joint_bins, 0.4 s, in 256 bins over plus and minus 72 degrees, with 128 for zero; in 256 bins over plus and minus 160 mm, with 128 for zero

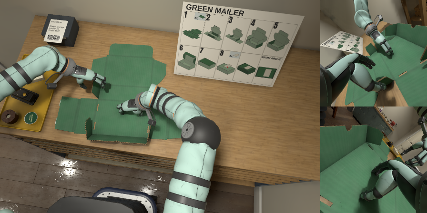R joints 102 33 -127 76 -7 33 77, 511 -44 14, 0 1 -100, 0 100 1, 60, tips 13 2 104, 18 73 105, 3 75 105. L joints 77 45 -71 65 139 -68 -36, 574 108 89, -8 -9 -99, -21 98 -7, 57, tips 13 -6 104, 18 -75 105, 4 -75 105. Torso joints 260. Base. Camera 214 -200 950, 34 5 -94, 14 -99 0

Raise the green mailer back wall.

128 128 128 128 128 128 128 184 128 128 128 128 128 128 128 128 128 126 122 127 119 128 122 125 147 128 125 128 128 130 128 128 129 128 128 128 128 128
